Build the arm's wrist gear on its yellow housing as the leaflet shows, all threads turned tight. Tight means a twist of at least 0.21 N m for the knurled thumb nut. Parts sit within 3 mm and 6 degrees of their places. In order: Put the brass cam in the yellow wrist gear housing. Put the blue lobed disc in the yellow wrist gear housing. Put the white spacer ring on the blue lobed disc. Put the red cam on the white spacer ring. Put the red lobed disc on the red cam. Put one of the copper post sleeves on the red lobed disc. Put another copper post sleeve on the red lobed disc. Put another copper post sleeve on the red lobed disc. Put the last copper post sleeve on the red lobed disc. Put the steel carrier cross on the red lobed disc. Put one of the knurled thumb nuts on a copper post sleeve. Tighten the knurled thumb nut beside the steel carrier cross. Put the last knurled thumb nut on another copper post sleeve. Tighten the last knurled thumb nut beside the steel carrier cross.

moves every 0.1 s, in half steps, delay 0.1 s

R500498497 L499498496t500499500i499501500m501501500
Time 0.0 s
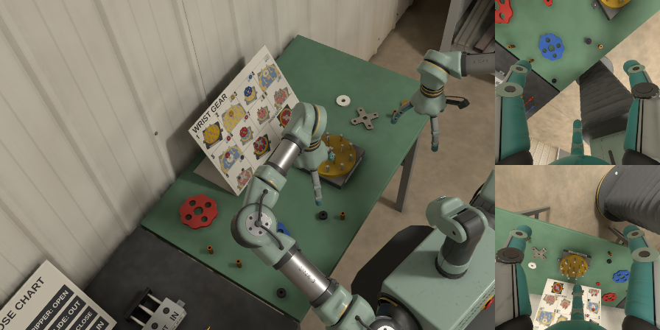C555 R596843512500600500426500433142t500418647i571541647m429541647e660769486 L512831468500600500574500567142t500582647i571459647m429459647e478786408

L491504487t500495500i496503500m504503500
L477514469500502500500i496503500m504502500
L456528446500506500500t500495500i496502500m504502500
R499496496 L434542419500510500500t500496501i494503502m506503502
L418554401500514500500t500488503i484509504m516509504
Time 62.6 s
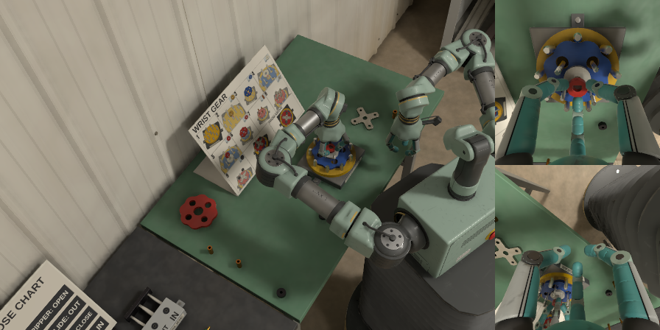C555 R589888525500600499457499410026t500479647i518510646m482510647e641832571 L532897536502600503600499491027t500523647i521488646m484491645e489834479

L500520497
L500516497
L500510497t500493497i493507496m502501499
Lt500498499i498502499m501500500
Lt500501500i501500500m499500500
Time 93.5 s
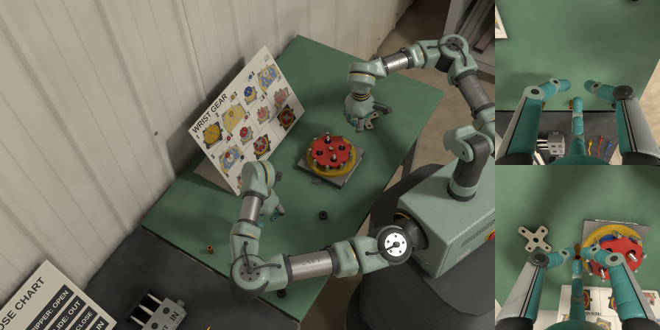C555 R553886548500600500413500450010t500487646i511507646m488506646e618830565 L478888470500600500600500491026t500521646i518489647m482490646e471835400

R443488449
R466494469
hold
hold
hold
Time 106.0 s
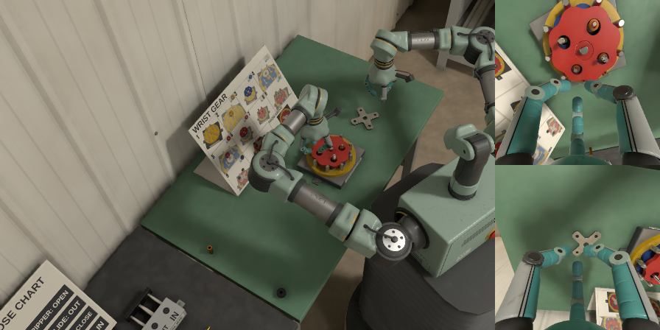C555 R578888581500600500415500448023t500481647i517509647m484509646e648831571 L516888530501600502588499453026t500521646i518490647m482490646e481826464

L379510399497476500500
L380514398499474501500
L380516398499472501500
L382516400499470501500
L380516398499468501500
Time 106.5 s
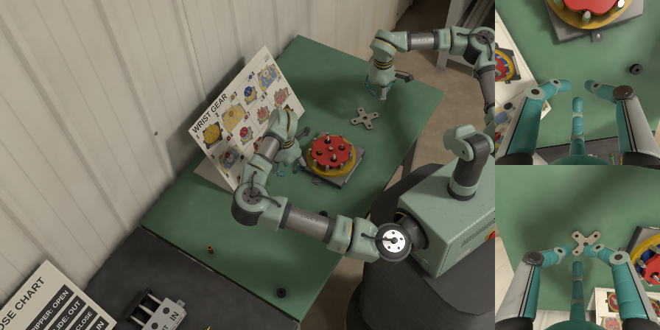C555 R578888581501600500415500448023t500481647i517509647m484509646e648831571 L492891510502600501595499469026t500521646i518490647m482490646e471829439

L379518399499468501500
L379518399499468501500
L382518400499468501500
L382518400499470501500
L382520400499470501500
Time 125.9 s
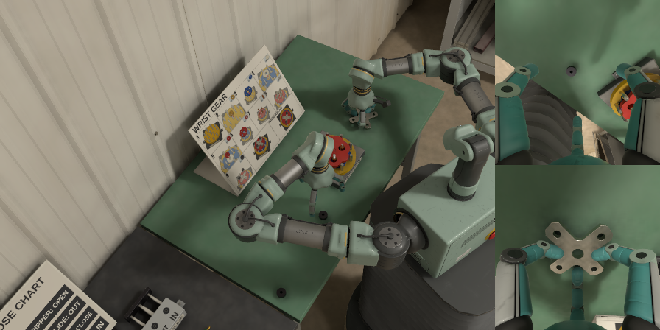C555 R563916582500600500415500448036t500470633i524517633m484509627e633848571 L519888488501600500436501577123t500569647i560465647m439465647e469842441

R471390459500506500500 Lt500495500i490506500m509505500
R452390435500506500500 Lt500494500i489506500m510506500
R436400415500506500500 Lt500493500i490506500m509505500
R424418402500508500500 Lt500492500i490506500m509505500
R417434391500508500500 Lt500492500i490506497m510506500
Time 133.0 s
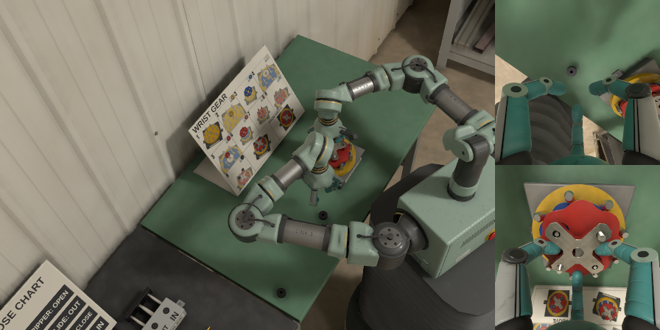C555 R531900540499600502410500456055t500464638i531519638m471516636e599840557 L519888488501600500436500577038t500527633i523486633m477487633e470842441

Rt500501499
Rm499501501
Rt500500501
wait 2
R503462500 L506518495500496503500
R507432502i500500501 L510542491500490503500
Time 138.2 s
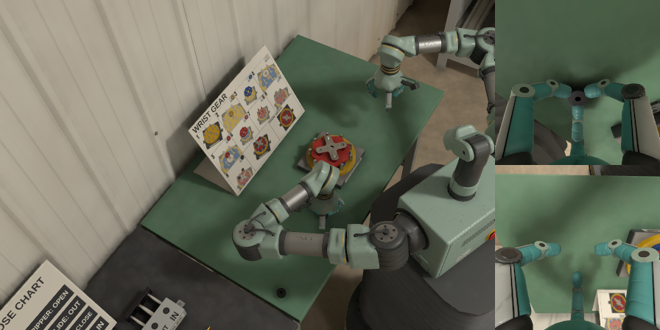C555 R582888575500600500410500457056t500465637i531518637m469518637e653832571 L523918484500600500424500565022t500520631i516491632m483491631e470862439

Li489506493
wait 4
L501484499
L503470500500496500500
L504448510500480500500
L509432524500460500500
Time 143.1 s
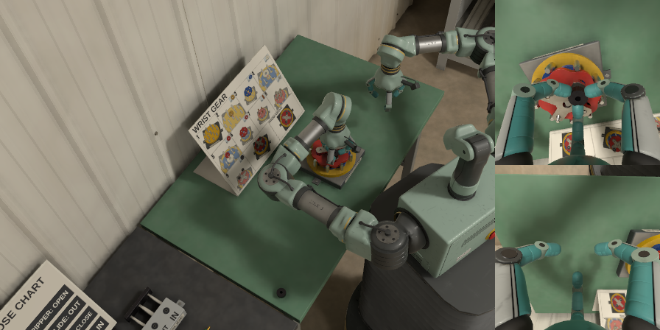C555 R582888575500600500410500457056t500465637i531518637m469518637e653832571 L535896529499600499458498409022t500520632i516491632m483492631e489856480

L499498496499644499500t500487491i483512486
L499498496497650497500
L499498496497652497500
L497498497497654497500
L497498497497654497500
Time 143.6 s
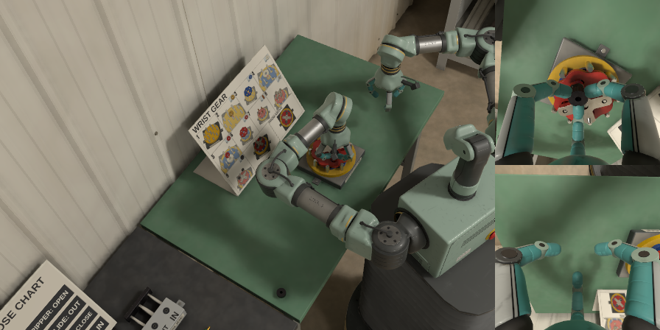C555 R582888575500600500410500457056t500465637i531518637m469518637e653832571 L535896528499600499401498483022t500520631i515491632m483492631e488847479

L499498499497654497500e501464499
L499498499499652499500
L499498499499652499500
L499498499499652499500
L499498499497652497500
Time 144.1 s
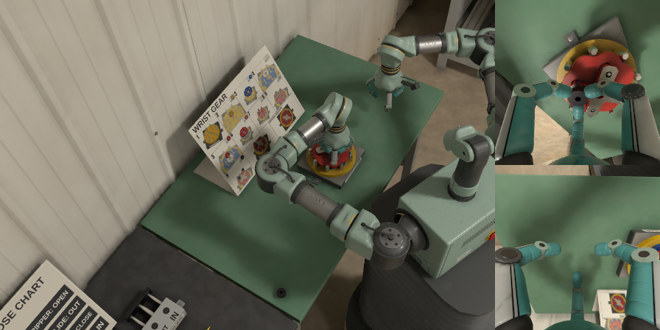C555 R582888575500600500410500457056t500465637i531518637m469518637e653832571 L535896528499600499435500576022t500520631i516491632m483492631e488840478

L499498499496652498500
L499498499496652498500
L500498497499654499500
L501498499499654499500
L501498499499654499500
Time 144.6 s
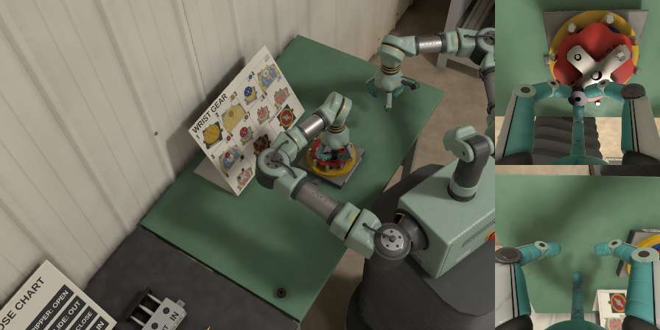C555 R582888575500600500410500457056t500465637i531518637m469518637e653832571 L535896528499600498531502595022t500520631i516491632m483492631e488833477

L501498499499652499500
L501500499497652497500
L501500499497652497500
L500498497499654499500
L500498497499654499500t500487492i483513486m520510486
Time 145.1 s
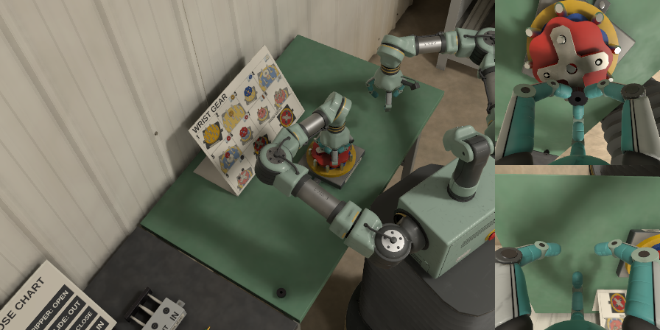C555 R582888575500600500410500457056t500465637i531518637m469518637e653832571 L535897528499600498597501523022t500519631i515491632m483492631e490827477

L502498496499654499500
L502498496499652499500
L502500496499652499500
L502500496499652499500
L502500496499646499500
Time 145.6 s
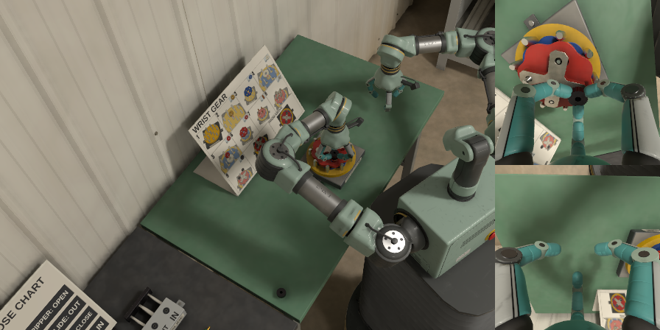C555 R582888575500600500410500457056t500465637i531518637m469518637e653832571 L535897528499600499570500429021t500519631i516492632m483492632e491823477

L502500496499608499500
hold
hold
hold
hold
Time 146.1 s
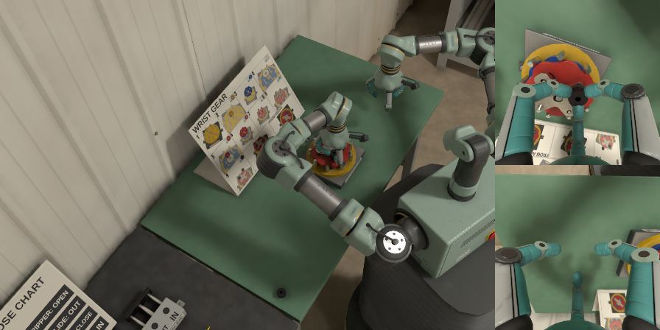C555 R582888575500600500410500457056t500465637i531518637m469518637e653832571 L535897529499600499520499402021t500519631i516492632m483492632e492821477

hold
L500498497500500500500
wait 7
Li484512487m519510486
L500498497500496500500t500494496i492506494m510505494
L500500494500486500500t500501500i499500500m501500500
L500500494500448500500t500502500i501499500m499499500
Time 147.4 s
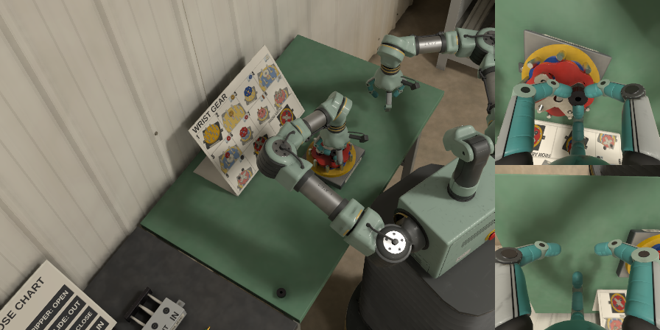C555 R582888575500600500410500457056t500465637i531518637m469518637e653832571 L535897529499600498521499402022t500520631i516491632m483492632e492821477

L500500494501408501500t500503500i502499500m498499500
L500500497501374501500t500504500i503499500m497499500
L500498497503358503500t500503500
L499496499503350503500t500501500i501499500
L500496497503348503500i501498500m499499500
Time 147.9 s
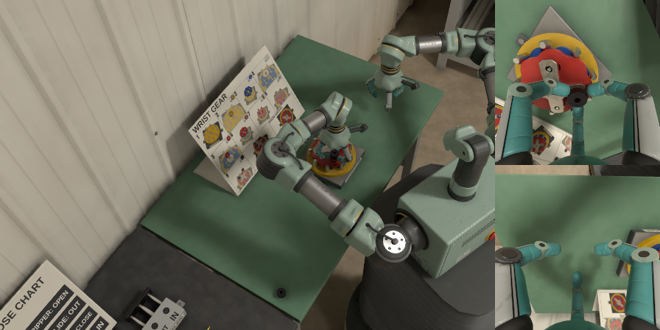C555 R582888575500600500410500457056t500465637i531518637m469518637e653832571 L535897528499600498577500436030t500525632i520490632m480490632e491824477

L500498497503348503500t500500501i501498500
L500498497503348503500m499499500
L500498497503348503500m499499500
L500498497503348503500
L500498497503348503500
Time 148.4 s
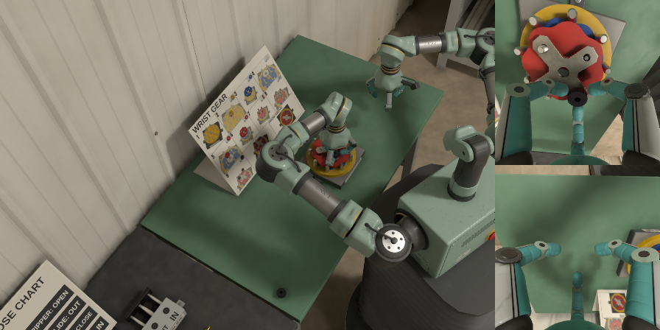C555 R582888575500600500410500457056t500465637i531518637m469518637e653832571 L535897528499600498595502533033t500525632i521488632m479489632e490827477

L500498497503348503500
L500498497503348503500
L500498497503350503500e494538505
L500498497503350503500
L500498497503348503500
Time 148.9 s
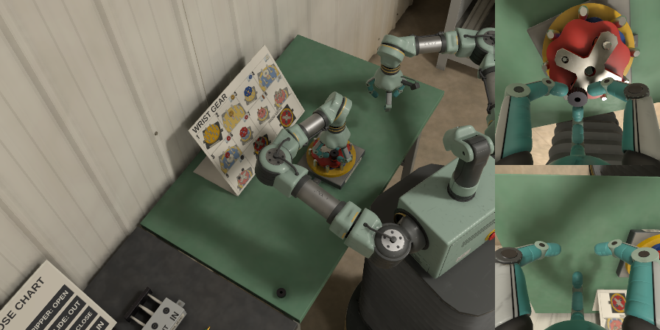C555 R582888575500600500410500457056t500465637i531518637m469518637e653832571 L535897528499600498522502598033t500525633i521488632m478488632e488833478

L500498497503348503500
L500498497503348503500
L500498497501348501500
L500498497503348503500
L500498497503348503500
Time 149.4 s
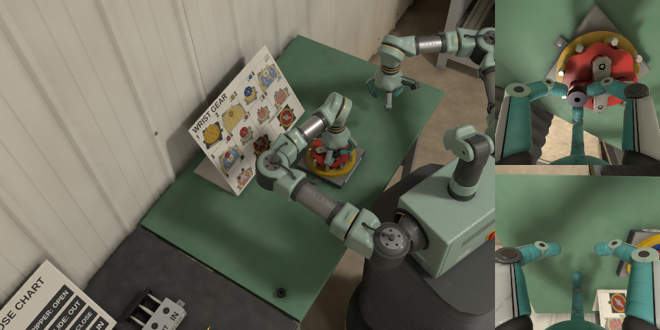C555 R582888575500600500410500457056t500465637i531518637m469518637e653832571 L535897528499600498428500570033t500525633i521488632m478488632e488839478

L500498497503348503500
L501498499503348503500
L501498499501348501500
L501498499501348501500
L500498497503348503500
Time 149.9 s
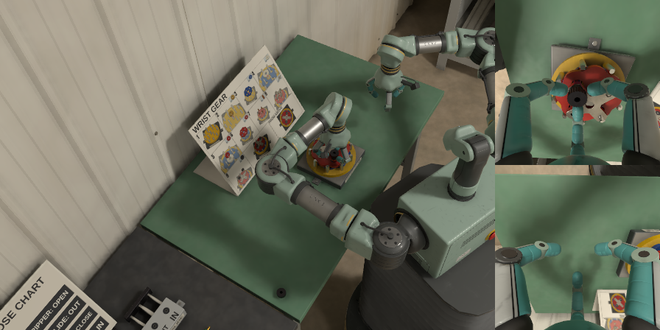C555 R582888575500600500410500457056t500465637i531518637m469518637e653832571 L535897528499600498403498475033t500525633i521488632m478488632e488846479

L500498497503350503500
L500498497503356503500t500495500i497502500m504501500
L500498497501394501500t500488500i491505500m510505500
L500496497501446501500t500496498i495503497m505503497
L500498497500520500500t500493494i489506492m511506492
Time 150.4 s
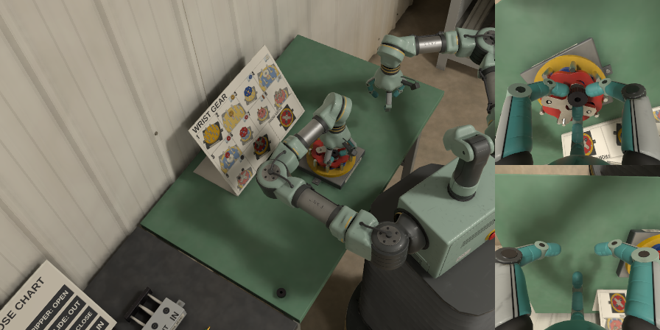C555 R582888575500600500410500457056t500465637i531518637m469518637e653832571 L535897528499600498460498408024t500519633i517490633m483490633e488852480

L500498497499582499500t500488490i482510485m516510485
L500496497499622499500t500487491i482510486m517510486
L500494497500642497500m516509488
L500494497500648497500e499466496
L500494497497652497500
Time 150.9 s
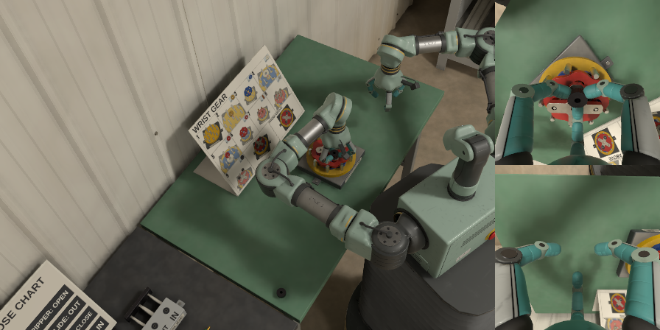C555 R582888575500600500410500457056t500465637i531518637m469518637e653832571 L535897528499600498416498446021t500518631i516490631m484491630e488847479

L500494497497652497500
L500494497497652497500
L500494497497652497500
L500494497499652499500
L500494497499652499500
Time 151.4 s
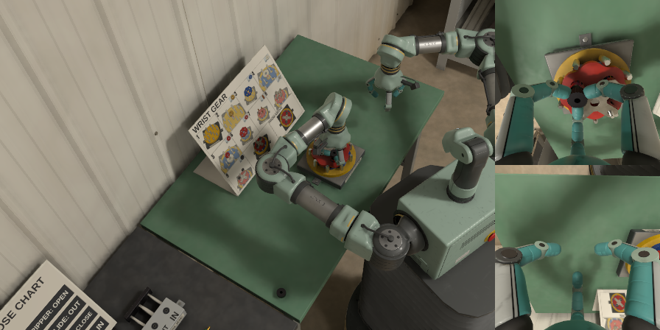C555 R582888575500600500410500457056t500465637i531518637m469518637e653833571 L535897528499600498410500543021t500518631i516490631m484491630e488840478

L500494497499652496500
L500494497497652497500
L500494497497652497500i484511487
L500494497499654499500
L500494497497654497500
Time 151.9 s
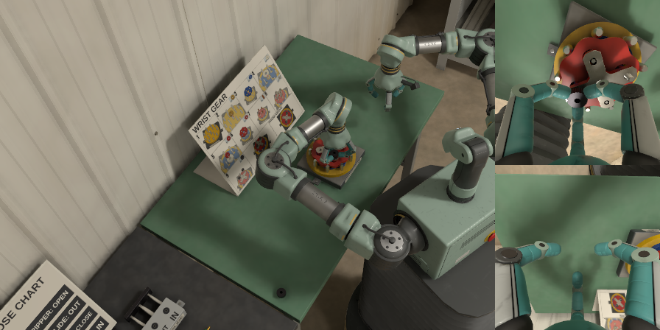C555 R582888575500600500410500457056t500465637i531518637m469518637e653833571 L535897528499600498490502599021t500518631i516490631m484491630e489833477

L500494497497654497500
L500494497497652497500
L500494497499652496500
L500494497499652496500
L500494497499652499500
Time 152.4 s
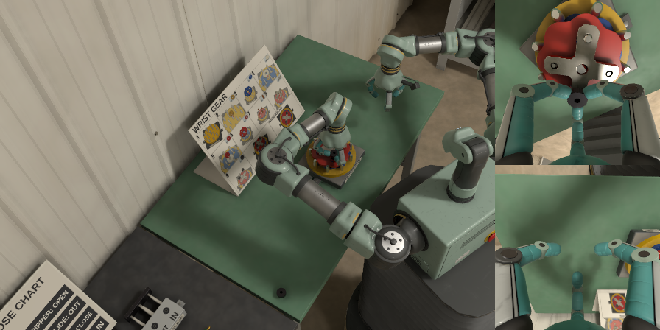C555 R582888575500600500410500457056t500465637i531518637m469518637e653833571 L535897528499600498580502560021t500518631i516490631m484491631e490828477

L500494497499652499500
L500494497499652499500
L500494497497654497500
L500494497497654497500
L500494497497654497500
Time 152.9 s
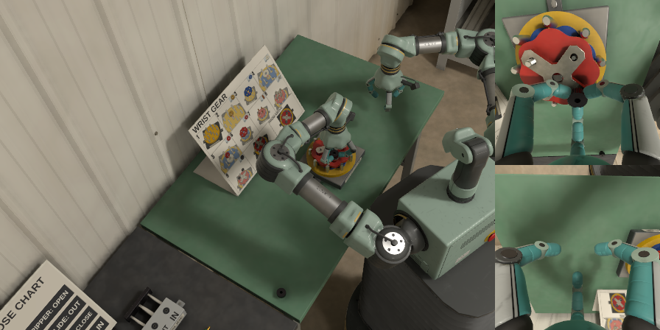C555 R582888575500600500410500457056t500465637i531518637m469518637e653833571 L535897528499600498593501462021t500518631i516491631m484491631e491824477

L500494497499652499500
L500496497499644499500
L500494497499606499500
L500494497499564499500
hold
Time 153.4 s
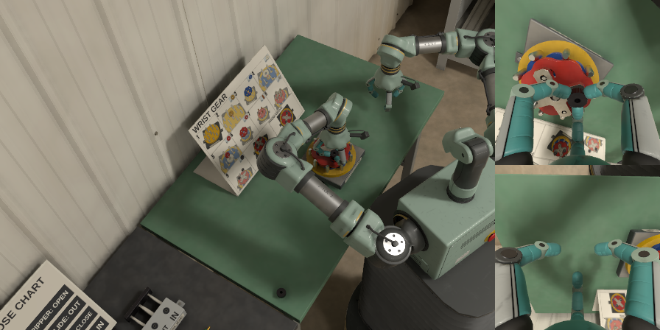C555 R582888575500600500410500457056t500465637i531518637m469518637e653833571 L535897528499600498527499404021t500518631i516491631m484491631e492821477

hold
hold
hold
L500494497500496500500t500491495i488509490m513507491
L500494497500486500500t500497498i495503497m505503497
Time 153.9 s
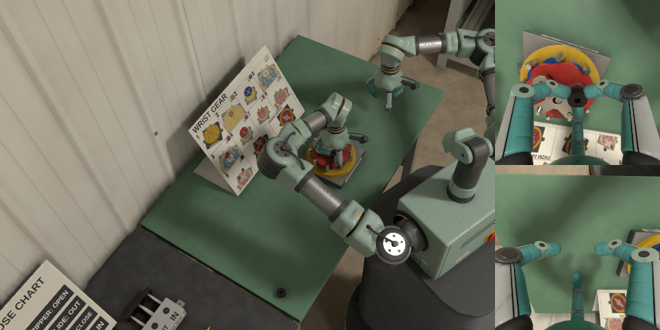C555 R582888575500600500410500457056t500465637i531518637m469518637e653833571 L535897528499600498520498402021t500518631i516491631m484491631e492821477

L500494497501448501500t500501500i500499500m499500500
L500496497501406501500t500502500i501499500m498499500
L500496497503374503500t500503500i502498500m497499500
L500498497503358503500t500502499
L500498497503352503500
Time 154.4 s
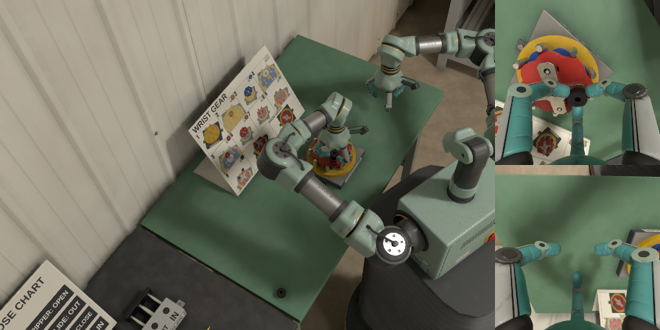C555 R582888575500600500410500457056t500465637i531518637m469518637e653833571 L535897528499600498570500429028t500522631i519489631m481489631e492823477

L500500497503350503500t500501500
L500500497501348501500t500501501i501500500m499499500
L500498497501348501500i502499501m499499501
L500498497503348503500t500501501m499499501
L499498496503348503500t500501501
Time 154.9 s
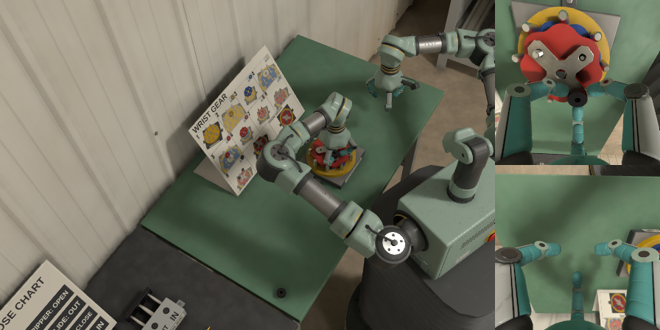C555 R582888575500600500410500457056t500465637i531518637m469518637e653833571 L535897528499600498597502522031t500524632i520488632m479488632e491826477

L500498497503348503500
L500496497503348503500
L500498497503348503500
L500498497503348503500
L500498497503348503500
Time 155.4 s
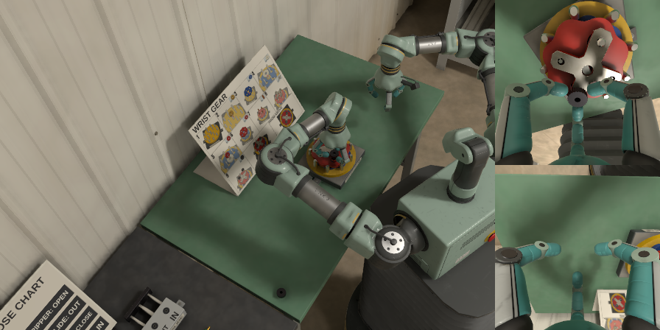C555 R582888575500600500410500457056t500465637i531518637m469518637e653833571 L535897528499600498532502595032t500524633i521488632m479488632e489830477

L500498497503348503500
L500498497503348503500
L500498497503348503500e494540505
L500498497501348501500
L500498497501348501500
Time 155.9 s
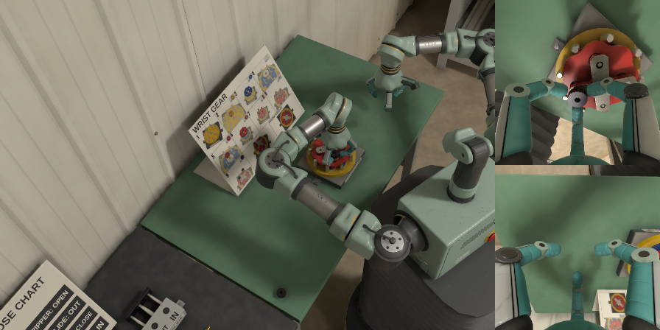C555 R582888575500600500410500457056t500465637i531518637m469518637e653833571 L535897528499600498436500577032t500524633i521488632m479488632e488836478

L500498497503348503500
L500498497503348503500
L501496499503348503500
L501498499503348503500
L500498497503348503500
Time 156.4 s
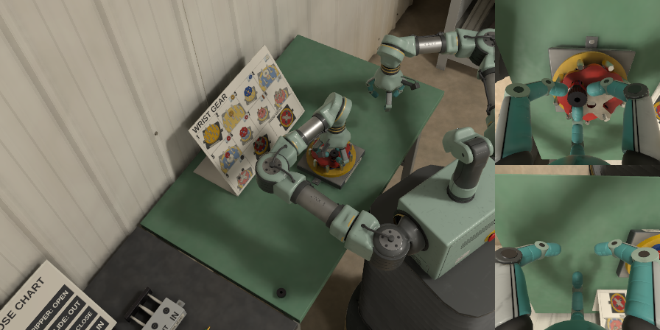C555 R582888575500600500410500457056t500465637i531518637m469518637e653833571 L535897528499600498401498485032t500524633i521488632m479488632e488843478

L500498497501350501500
L500498497501350501500
L500498497501356501500t500495500i497502500m503502500
L500498497501394501500t500489500i490506500m509505500
L500498497501446501500t500496498i495503497m505503497
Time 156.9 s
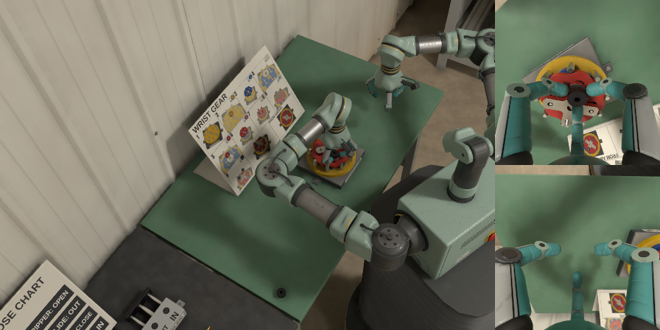C555 R582888575500600500410500457056t500465637i531518637m469518637e653833571 L535897528499600498456498410025t500520633i518489633m482490633e488850479

L500498497500520500500t500493494i489506492m511506492
L501500499500580500500t500487490i482510485m517510485
L500496497499622499500t500486491i482511486m518510486
L500494497500642497500t500487492
L500494497497650497500
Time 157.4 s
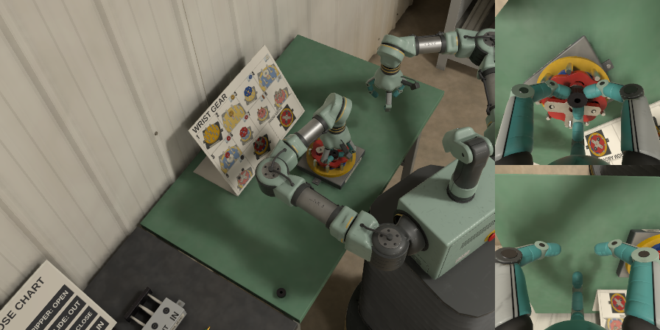C555 R582888575500600500410500457056t500465637i531518637m469518637e653833571 L535898528498600498422498438021t500518631i516490631m483492631e488846479

L500494497497652497500
L500494497497652497500
L500494497499652496500
L500496497499652496500
L500494497500652497500
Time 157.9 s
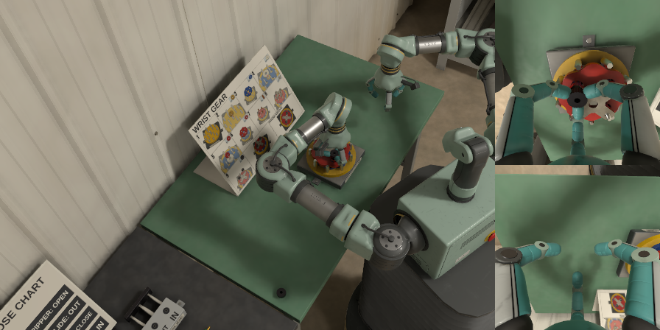C555 R582888575500600500410500457056t500465637i531518637m469518637e653833571 L535898528499600498406500534021t500518631i516490631m483492631e488839478

L500494497499652499500
L500496497499652499500
L500496497497652497500
L500496497497652497500
L500494497497652497500
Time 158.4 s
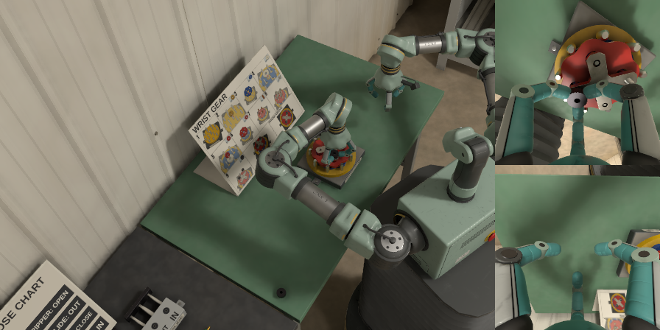C555 R582888575500600500410500457056t500465637i531518637m469518637e653833571 L535898528499600498480502598021t500518631i516490631m483492631e489832477

L500496497499654499500
L500494497499654499500
L500494497497654497500i485512487m518508488
L500496497497652497500
L500496497497652497500
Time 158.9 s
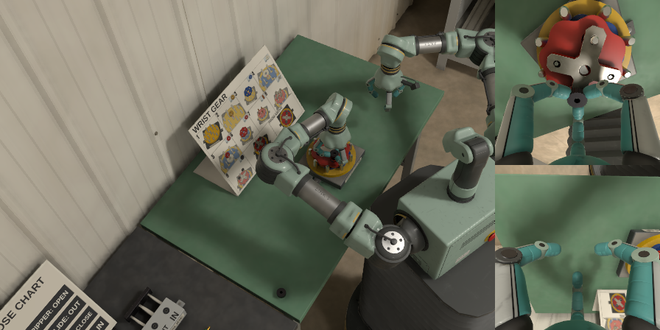C555 R582888575500600500410500457056t500465637i531518637m469518637e653833571 L535898528499600498574502567021t500518631i516490631m483491631e490827477

L500496497497652497500
L500496497497652497500
L500496497497652497500
L500496497497652497500
L500496497500654497500
